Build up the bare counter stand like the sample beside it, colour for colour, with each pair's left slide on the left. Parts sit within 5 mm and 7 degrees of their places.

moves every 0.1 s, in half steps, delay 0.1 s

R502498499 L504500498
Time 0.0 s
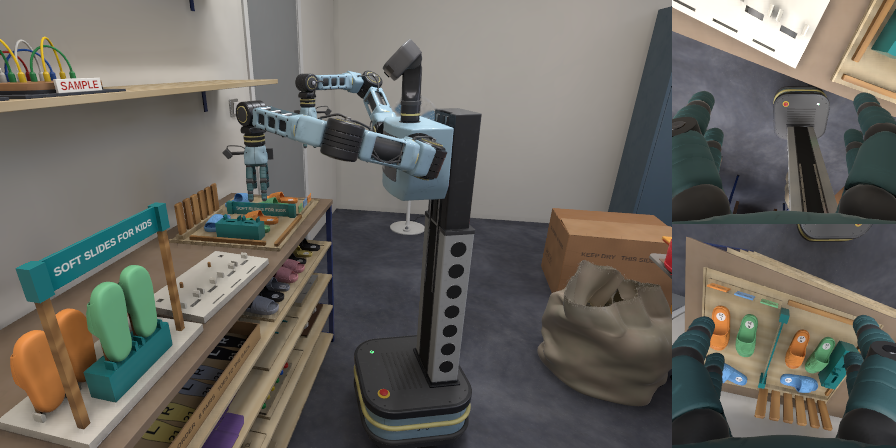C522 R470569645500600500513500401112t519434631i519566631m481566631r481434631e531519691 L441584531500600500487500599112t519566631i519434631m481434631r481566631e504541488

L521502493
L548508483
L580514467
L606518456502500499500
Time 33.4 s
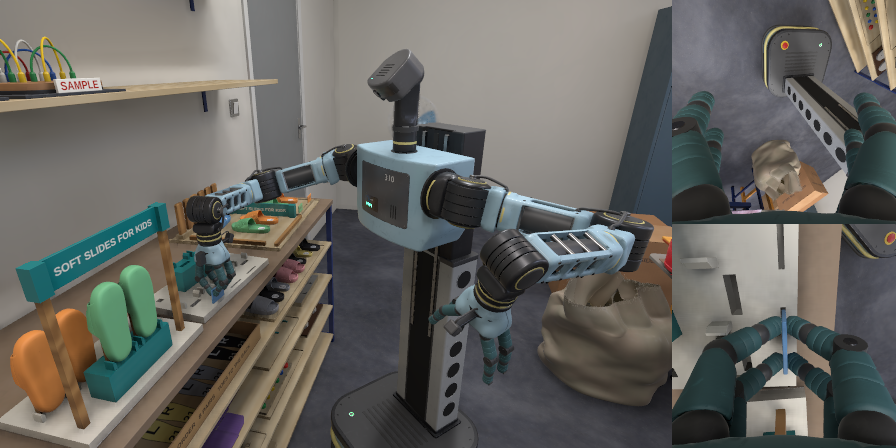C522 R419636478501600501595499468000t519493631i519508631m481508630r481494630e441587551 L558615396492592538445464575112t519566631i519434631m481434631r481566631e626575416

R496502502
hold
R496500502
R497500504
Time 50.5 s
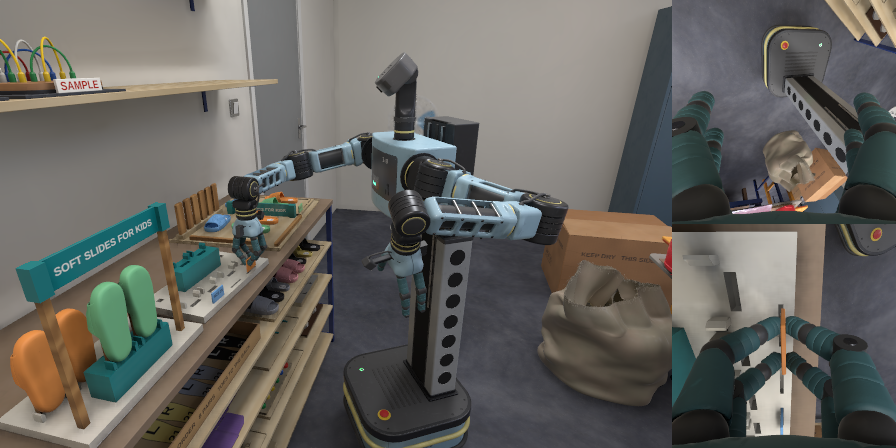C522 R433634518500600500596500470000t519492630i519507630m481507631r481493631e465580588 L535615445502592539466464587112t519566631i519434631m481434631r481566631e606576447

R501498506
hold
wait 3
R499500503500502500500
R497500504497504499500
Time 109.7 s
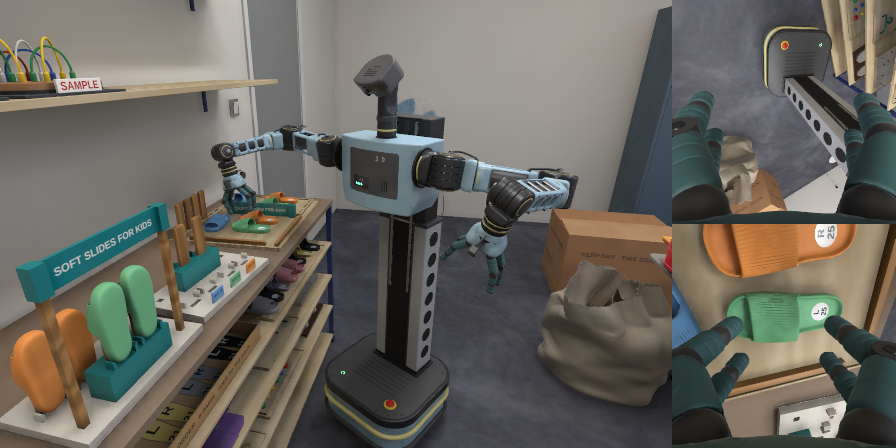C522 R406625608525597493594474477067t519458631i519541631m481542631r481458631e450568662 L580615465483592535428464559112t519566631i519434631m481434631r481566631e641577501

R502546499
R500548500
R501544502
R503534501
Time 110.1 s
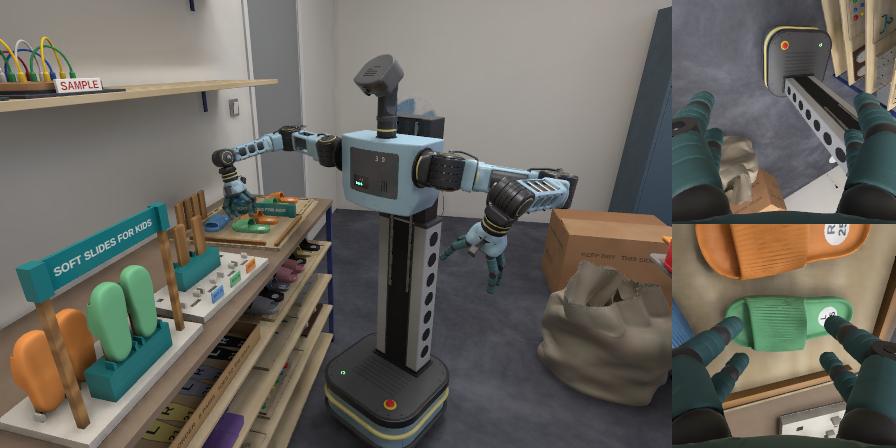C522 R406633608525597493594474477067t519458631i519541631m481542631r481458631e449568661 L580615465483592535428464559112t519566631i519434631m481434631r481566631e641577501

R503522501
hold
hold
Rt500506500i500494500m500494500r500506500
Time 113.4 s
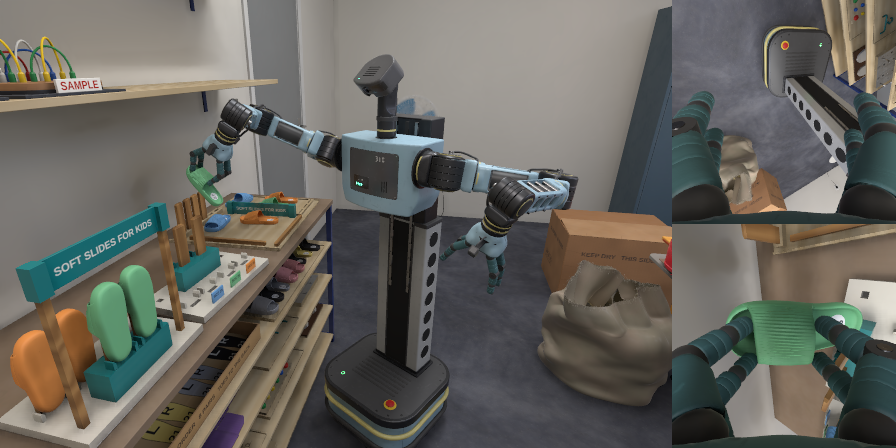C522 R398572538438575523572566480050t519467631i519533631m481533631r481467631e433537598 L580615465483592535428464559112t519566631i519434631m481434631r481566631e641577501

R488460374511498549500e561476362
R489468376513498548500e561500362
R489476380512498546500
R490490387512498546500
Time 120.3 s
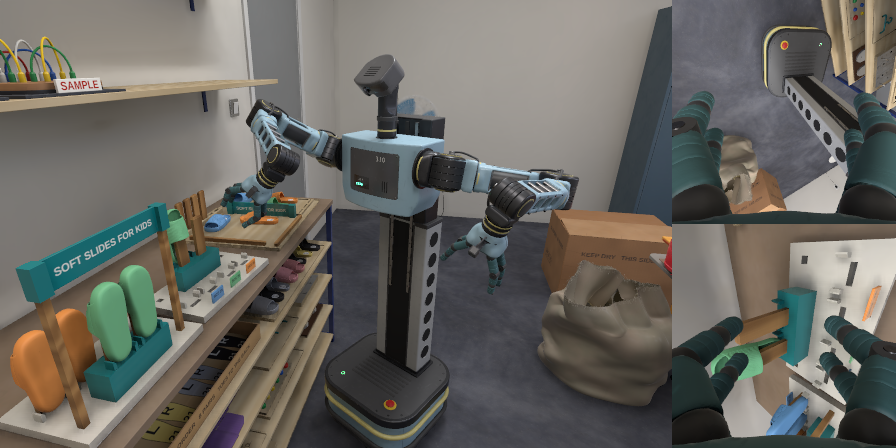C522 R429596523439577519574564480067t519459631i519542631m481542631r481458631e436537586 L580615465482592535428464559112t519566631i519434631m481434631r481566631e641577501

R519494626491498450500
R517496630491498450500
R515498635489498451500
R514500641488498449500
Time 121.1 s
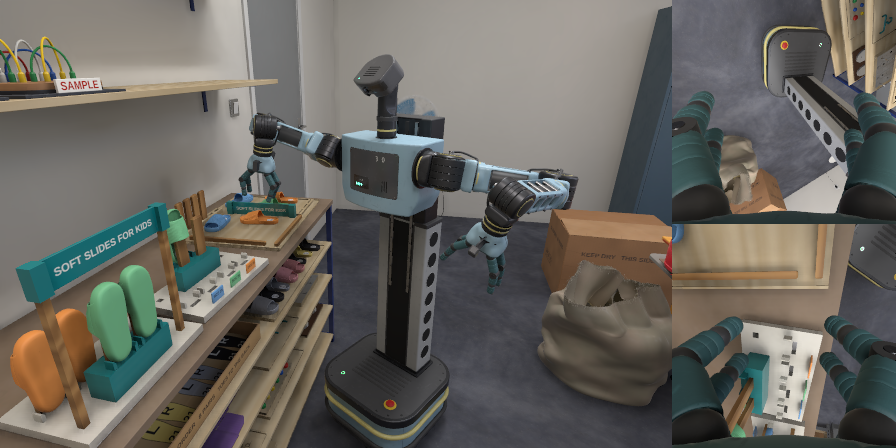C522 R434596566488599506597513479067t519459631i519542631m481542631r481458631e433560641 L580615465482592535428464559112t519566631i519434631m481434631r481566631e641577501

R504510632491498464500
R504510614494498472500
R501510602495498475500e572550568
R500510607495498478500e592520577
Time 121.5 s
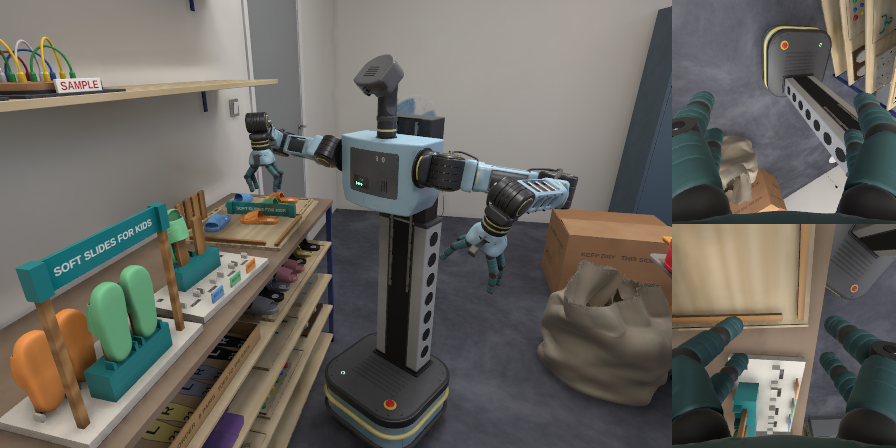C522 R435598587508600499598492481067t519458631i519542631m481542631r481458631e444576657 L580615465483592535428464559112t519566631i519434631m481434631r481566631e641577501

R497512627496498477500e615496585
R494512643496498480500e625484578
R493514650497498481500e628476567
R491516649498498488500e625464552
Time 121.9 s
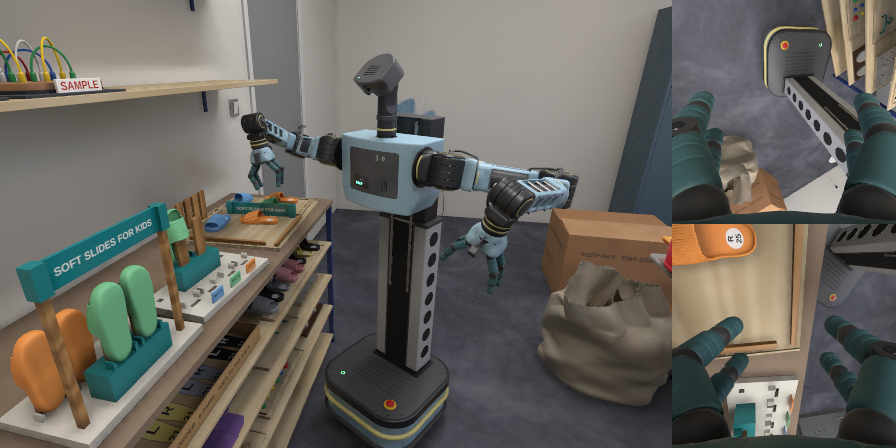C522 R435600607521598495596478483067t519458631i519542631m481542631r481458631e464575670 L580615465483592535428464559112t519566631i519434631m481434631r481566631e641577501

R490520647501500493500e621450538
R487522646e612434525
R482524647e595422512
R480528646e576422502
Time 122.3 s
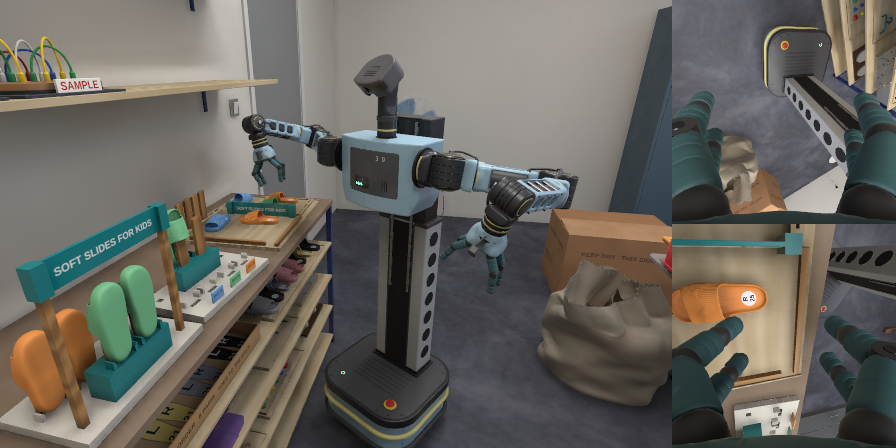C522 R433603631526596494595473483067t519458631i519542631m481542631r481458631e482566675 L580615465483592535428464559112t519566631i519434631m481434631r481566631e641577501

R474532644e551440497
R468538641
R461546638
R452558624
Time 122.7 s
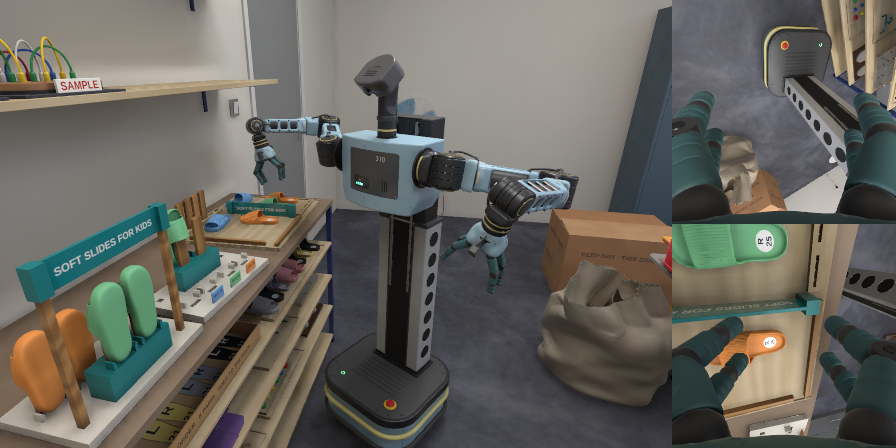C522 R429608651526596494595473483067t519458631i519542631m481542631r481458631e488559675 L580615465482592535428464559112t519566631i519434631m481434631r481566631e641577501

R443572609
R448578579e453524498
R461578549
R478558521
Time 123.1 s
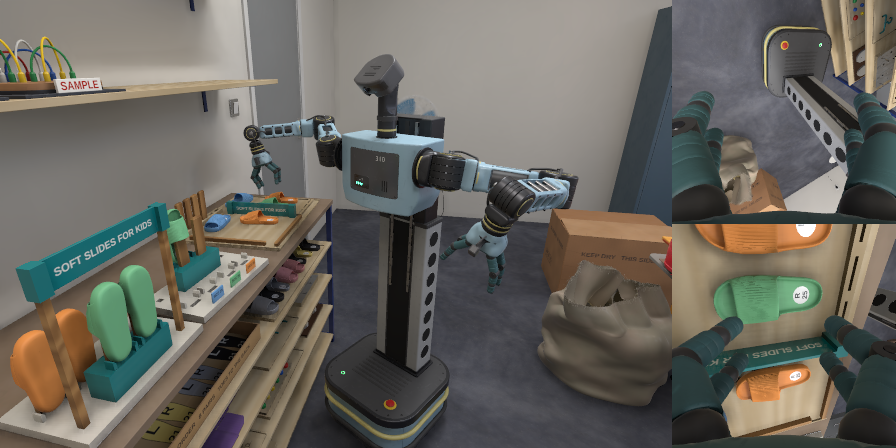C522 R419620671526596494595473483067t519458631i519542631m481542631r481458631e480562675 L580615465483592535428464559112t519566631i519434631m481434631r481566631e641577501

hold
hold
R501502502
hold
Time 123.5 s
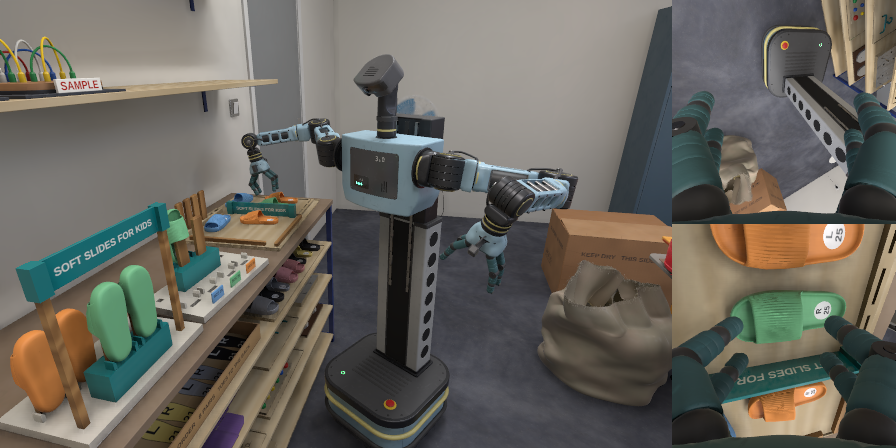C522 R417626672526596495595474483067t519458631i519542631m481542631r481458631e479563675 L580615465483592535428464559112t519566631i519434631m481434631r481566631e641577501

hold
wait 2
R501500497
R502500495
hold
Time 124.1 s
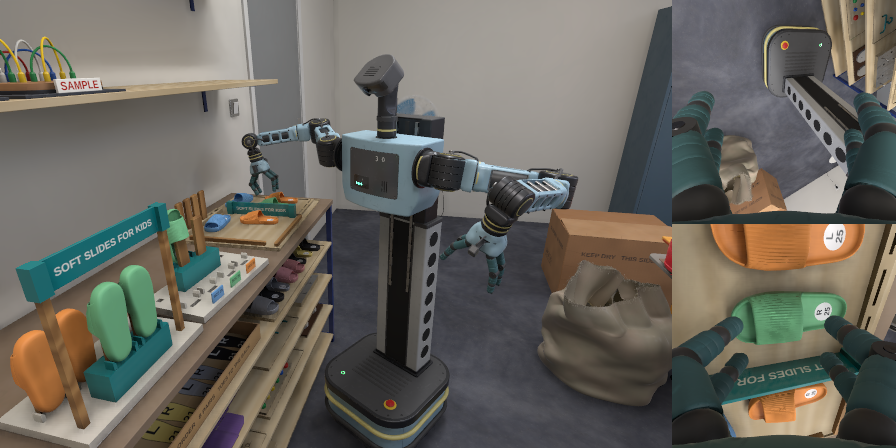C522 R418626672525597495595474483067t519458631i519542631m481542631r481458631e479563675 L580615465483592535428464559112t519566631i519434631m481434631r481566631e641577501

hold
hold
R502516499500498500500
R504532500
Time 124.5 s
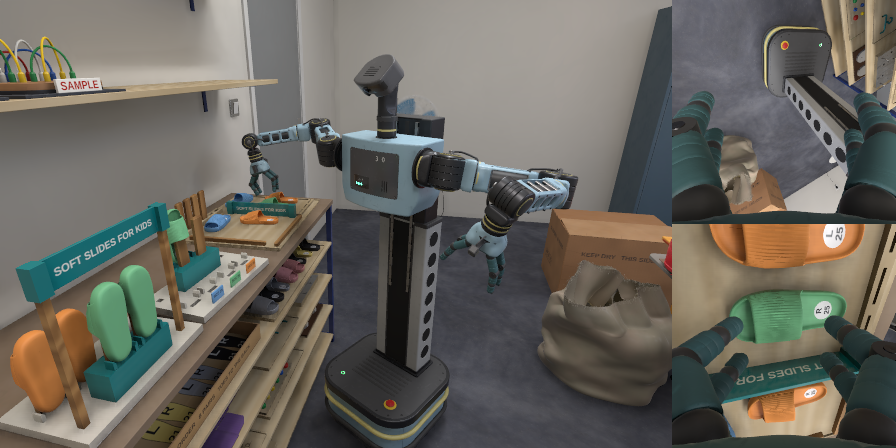C522 R418627672525597495595474483067t519458631i519542631m481542631r481458631e479563675 L580615465483592535428464559112t519566631i519434631m481434631r481566631e641577501

R504544500
R504544500
R502540499
R502532499
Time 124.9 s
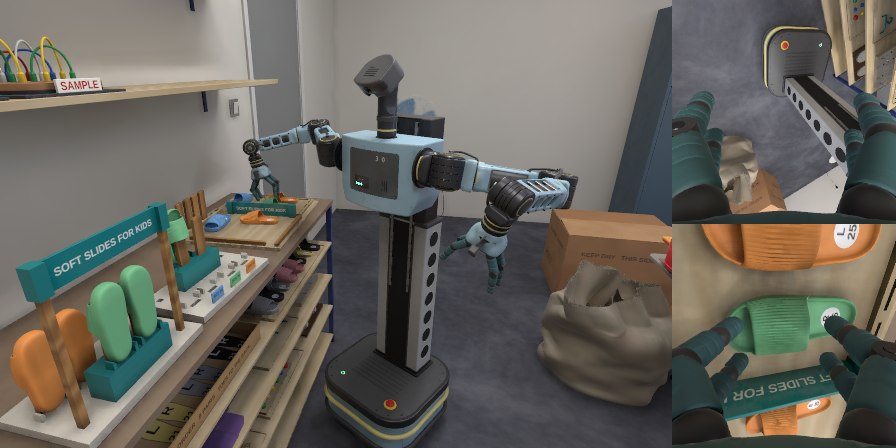C522 R418634672525597495595474484067t519458631i519542631m481542631r481458631e479564675 L580615465483592535428464559112t519566631i519434631m481434631r481566631e641577501

R502520499
hold
R500502500
Rt500507500i500494500m500494500r500507500
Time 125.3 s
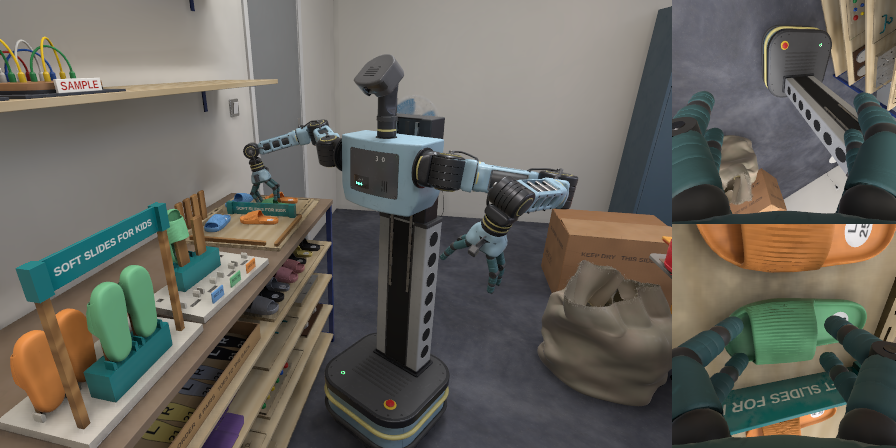C522 R418636672525597495595474484067t519459631i519542631m481542631r481458631e478565675 L580615465483592535428464559112t519566631i519434631m481434631r481566631e641577501

Rt500513500i500488500m500488500r500513500
Ri500488500m500488500
Rt500512500i500488500m500488500r500512500
Rt500501500i500497500m500498500r500502500
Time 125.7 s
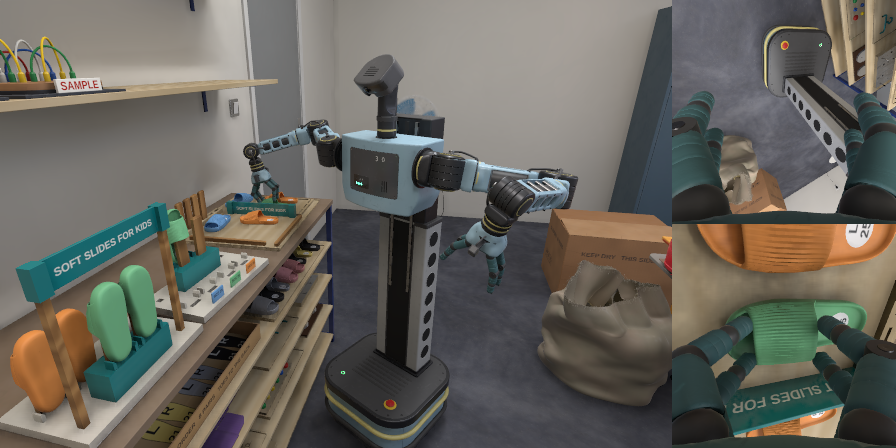C522 R418636672525597495595474484051t519468631i519535632m481534631r481467631e478565675 L580615465483592535428464559112t519566631i519434631m481434631r481566631e641577501

Rt500502499i500496499m500496499r500503499
R502496499t500502499r500503499
R502482499
R500462500r500503500e507494501
R500438500e507492501
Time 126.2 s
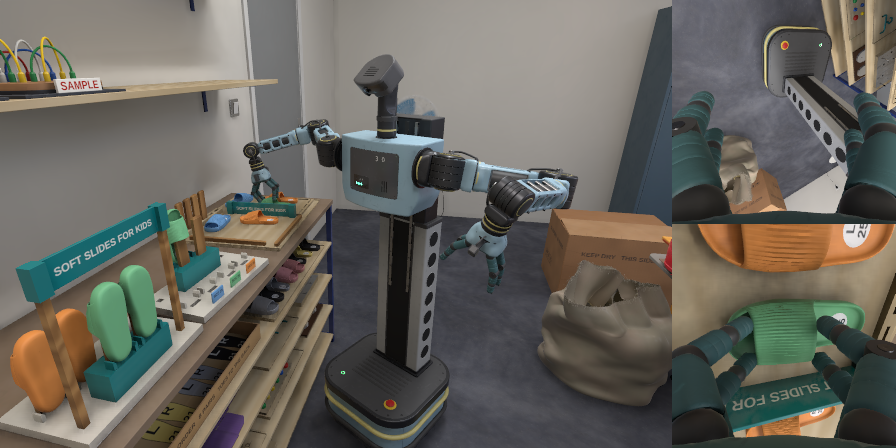C522 R418634672525597495595474484051t519467631i519534631m481534631r481467631e479564675 L580615465483592535428464559112t519566631i519434631m481434631r481566631e641577501

R500418500e512488500
R500396500e508476498
R500382500e503456494
R502384499e499442489
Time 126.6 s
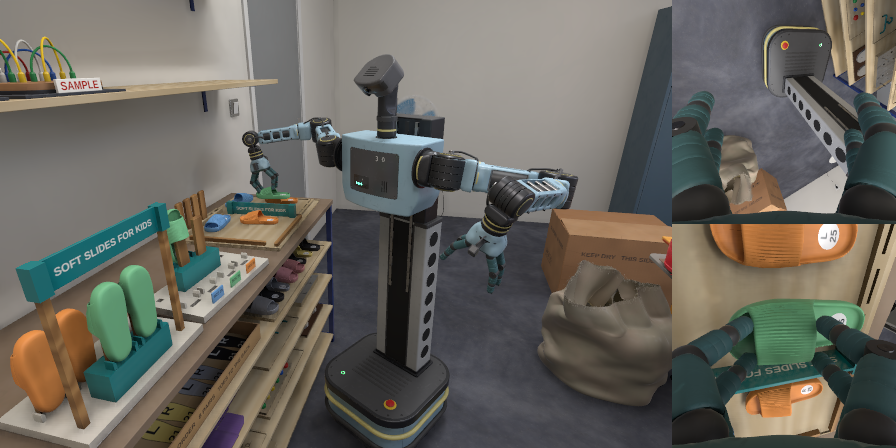C522 R418621672525597495595475484050t519467631i519534631m481534631r481467631e480562675 L580615465483592535428464559112t519566631i519434631m481434631r481566631e641577501

R502400499e497436486
R501434497e500454488
hold
R500488500
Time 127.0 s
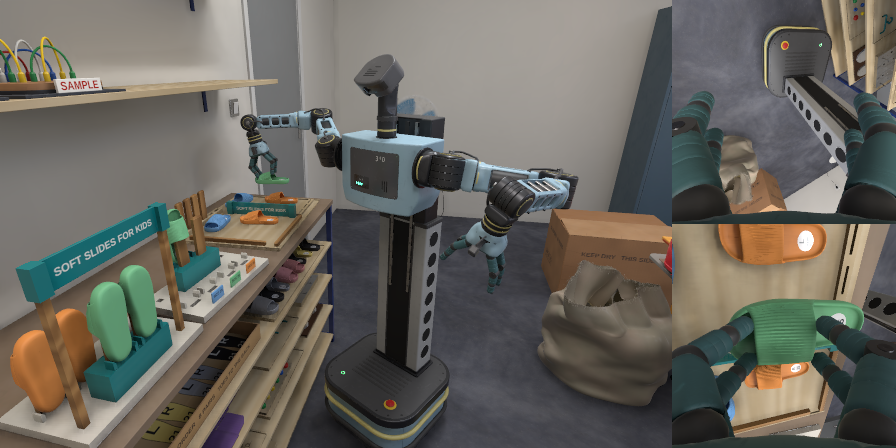C522 R418605672525597496595475484050t519467631i519534631m481533631r481467631e481552673 L580615465483592535428464559112t519566631i519434631m481434631r481566631e641577501

hold
hold
hold
B499501503
B496504513
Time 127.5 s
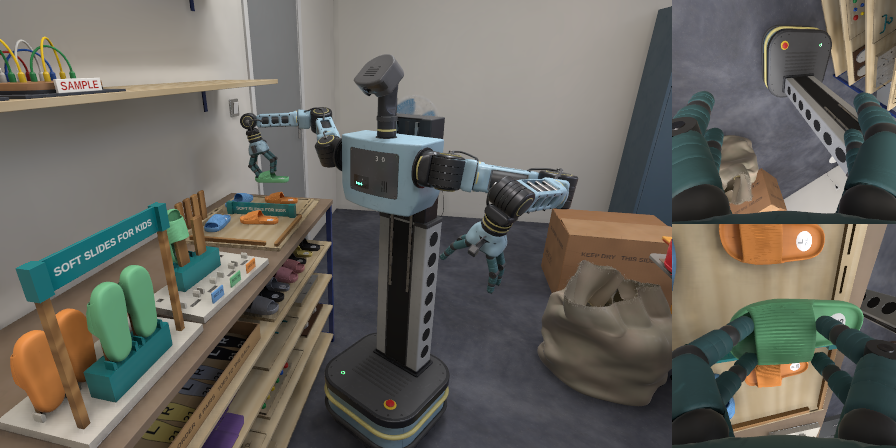C522 R418605672525597495595474484050t519468631i519534631m481533631r481467631e481552672 L580615465483592535428464559112t519566631i519434631m481434631r481566631e641577501

B492509528
B487514543
B483517554
B480520563
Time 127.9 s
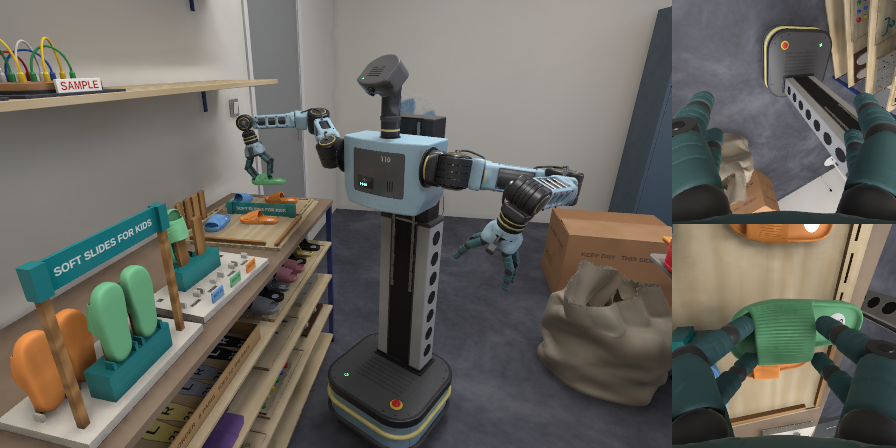C522 R416605659526597498596474493050t519468631i519534631m481533631r481467631e478552665 L596615469480592533423464552112t519566631i519434631m481434631r481566631e657577513

B478522570
B476523574
B476523574
B478522571
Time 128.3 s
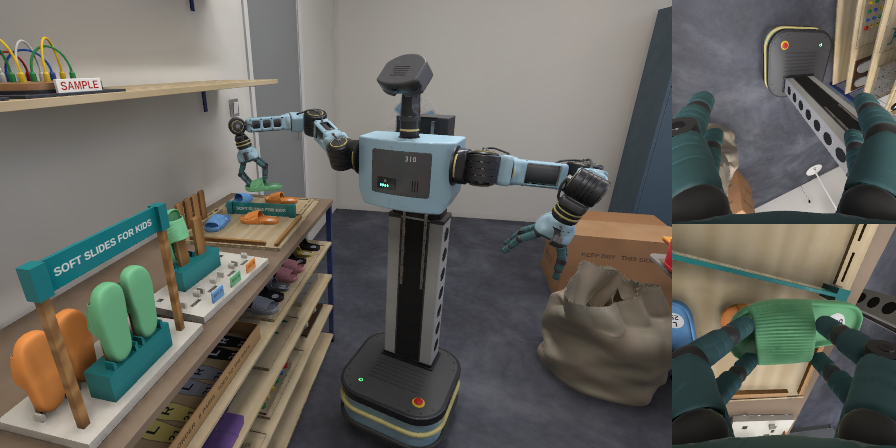C522 R416605632526597503596474513049t519468631i519534631m481533631r481467631e475552649 L632615483473592528414464535112t519566631i519434631m481434631r481566631e682577539

B480520565
B483517556
B486514544
B491510531
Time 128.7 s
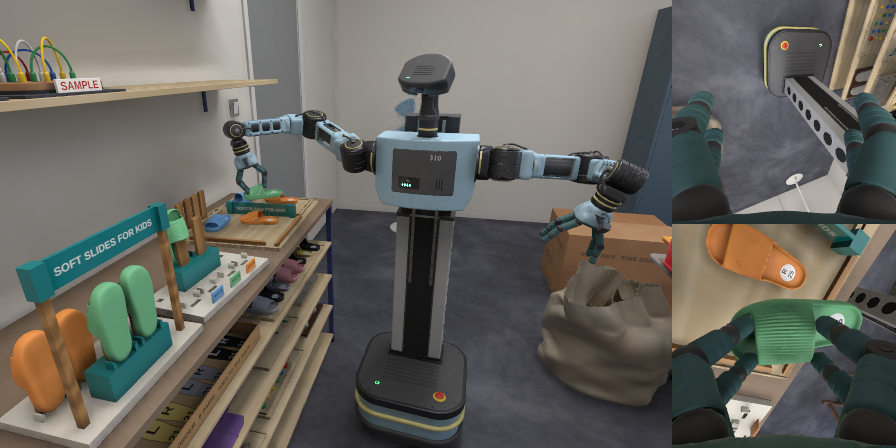C522 R420605608524597508592474530049t519468631i519534631m481533631r481467631e475552637 L660615501468592523409464519112t519566631i519434631m481434631r481566631e698577563

B495505516
R496502497
hold
Rm500498500
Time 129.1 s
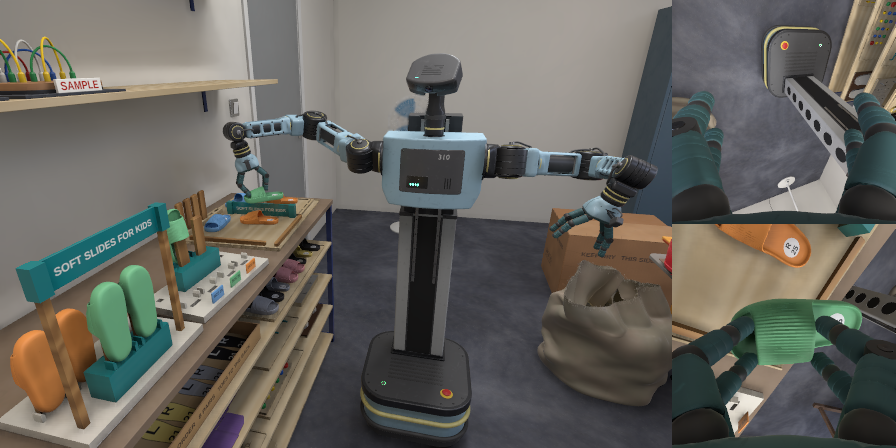C522 R422605603524597509590474534049t519468631i519533631m481533631r481467631e475552635 L666615506467592521408464515112t519566631i519434631m481434631r481566631e700577567

hold
hold
R500474484505504513500
R494450464510510526500
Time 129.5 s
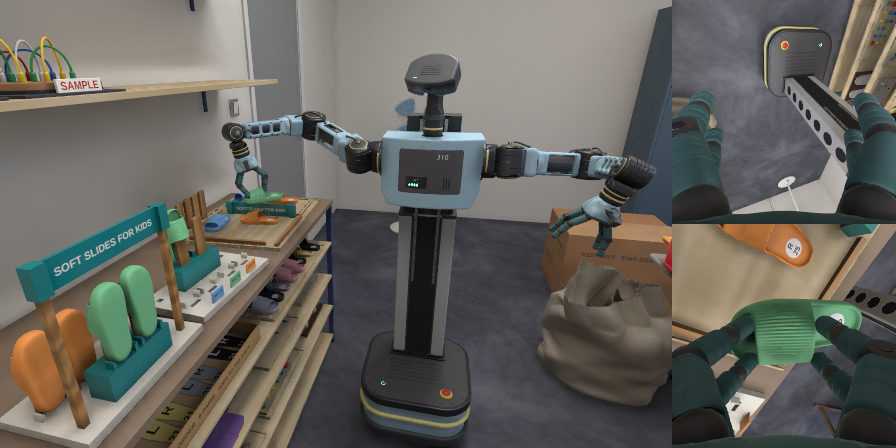C522 R421605602524597509590474534049t519468631i519533631m481533631r481467631e475552635 L666615506467592521408464515112t519566631i519434631m481434631r481566631e700577567

R487428434514516542500
R482420409515520551500
R479420391515520556500e483468468
R477424383512520560500
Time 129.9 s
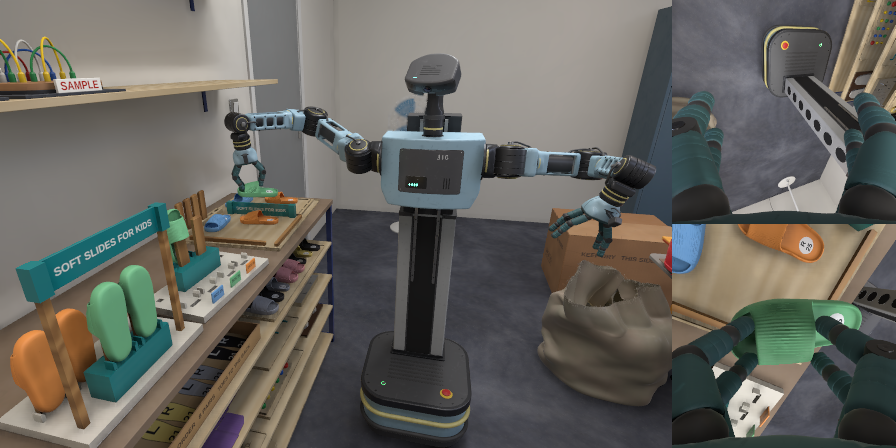C522 R419594592502599516597495524049t519468631i519533631m481533631r481467631e475546632 L666615506467592521408464515112t519566631i519434631m481434631r481566631e700577567

R473428380510520560500
R473432376508520560500
R472434374503520560500e460462424
R472438374501518561500e466456414
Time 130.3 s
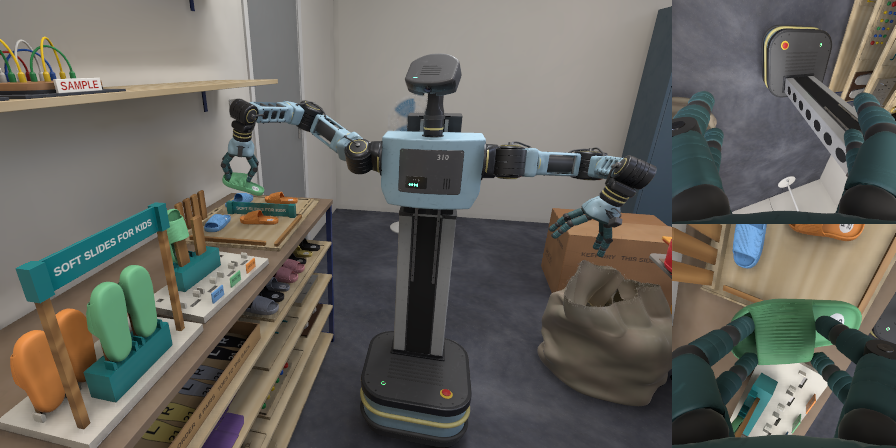C522 R414581572471593524595527514049t519468631i519533631m481533631r481467631e469540621 L666615505467592521408464515112t519566631i519434631m481434631r481566631e700577567

R471442372500516562500e470458407
R471444372499516564500
R470448370497514565500
R470452370494512567500
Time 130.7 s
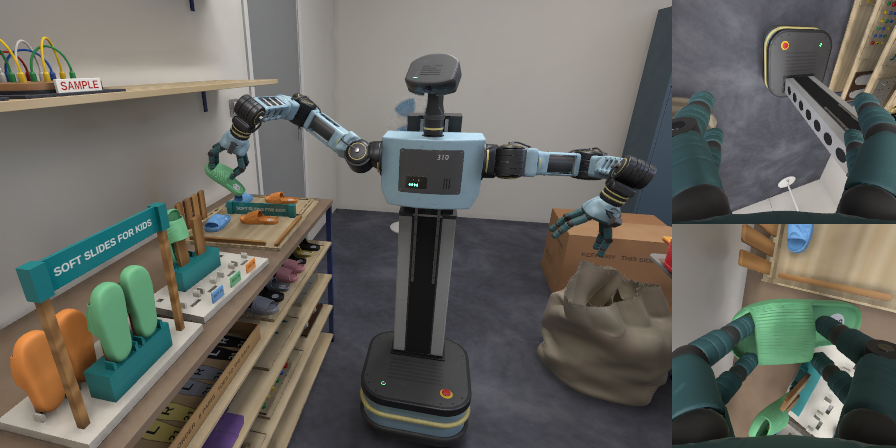C522 R409572554446579529584555506049t519468631i519533631m481533631r481468631e465535609 L666615505467592521408464515112t519566631i519434631m481434631r481566631e700577567

R469460369492510568500
R469468369489508572500
R469486373489506575500e504486370
R474506386488502573500
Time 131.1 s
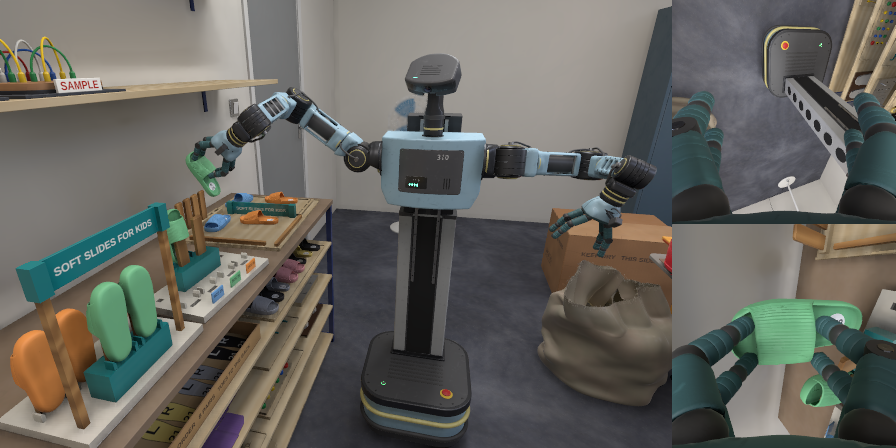C522 R403564532423554532557582498049t519468631i519533631m481533631r481468631e463529589 L666615505468592521408464515112t519566631i519434631m481434631r481566631e700577567

R482534421490498553500
R489552458493496533500
R496544489
hold
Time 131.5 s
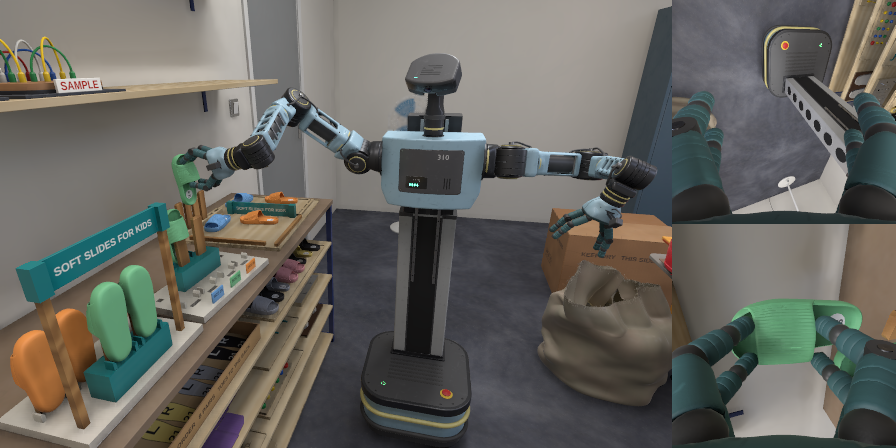C522 R399569516409527531526596492049t519468631i519533631m481533631r481468631e463531571 L666615505467592521408464515112t519566631i519434631m481434631r481566631e700577567

R500508504
hold
hold
hold
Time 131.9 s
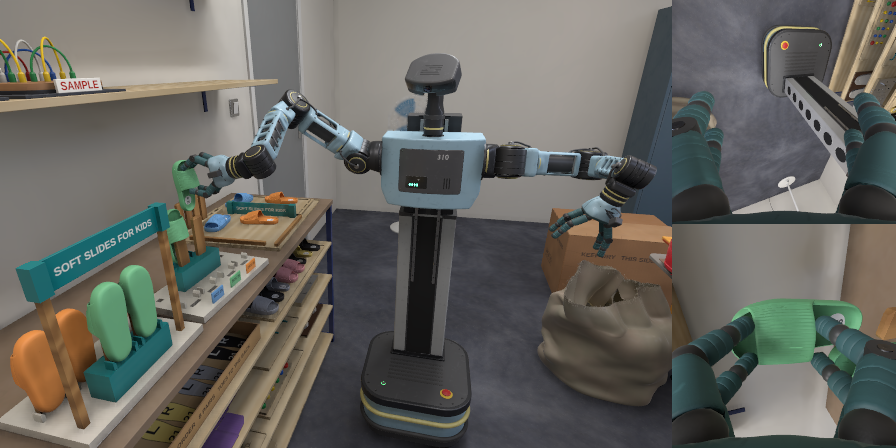C522 R399571516408526530524597492049t519468631i519533631m481533631r481468631e463531571 L666615505467592521408464515112t519566631i519434631m481434631r481566631e700577567

hold
hold
R500498504
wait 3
R500520504500502500500
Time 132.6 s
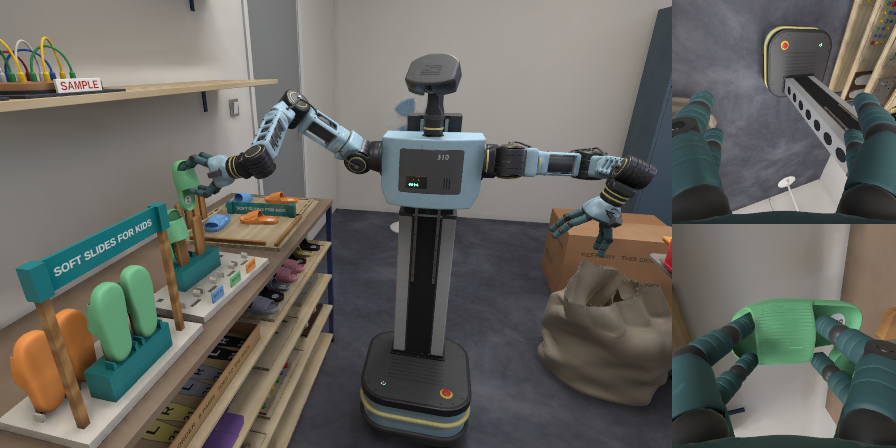C522 R399571516408526530525597492049t519468631i519533631m481533631r481468631e463531571 L666615505467592521408464515112t519566631i519434631m481434631r481566631e700577567

R502542504
R504568503
R506582499501500502500
R507592501
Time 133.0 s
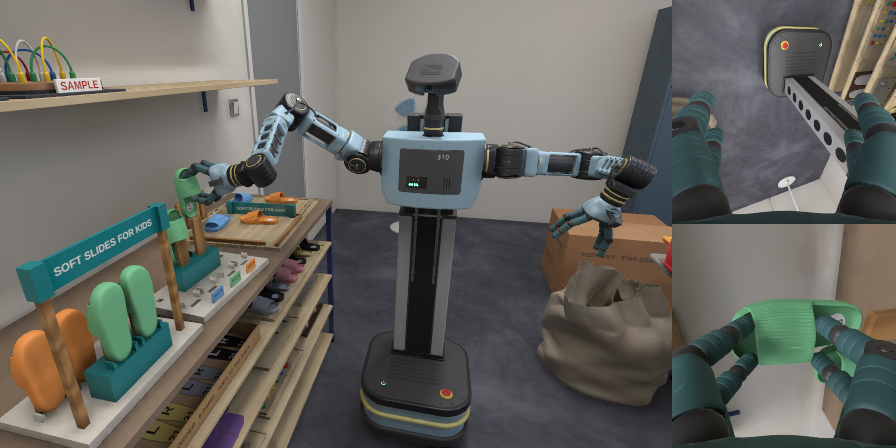C522 R400578517408526531524597492049t519468631i519533631m481533631r481468631e462533569 L666615505467592521408464515112t519566631i519434631m481434631r481566631e700577567

R509594500501500502500
R507586501501500502500
R504578500
R503562501502500499500
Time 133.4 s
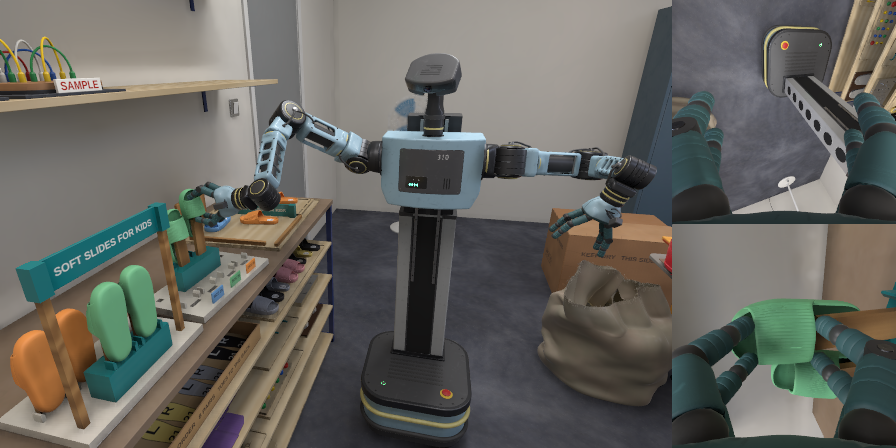C522 R401593516408524531523597493049t519468631i519533631m481533631r481468631e461538564 L666615505467592521408464515112t519566631i519434631m481434631r481566631e700577567

R500548500503500496500
R500532500504500495500
R500522500504500495500t500503500i500496500m500496500r500504499
Ri500496500m500496500r500504500
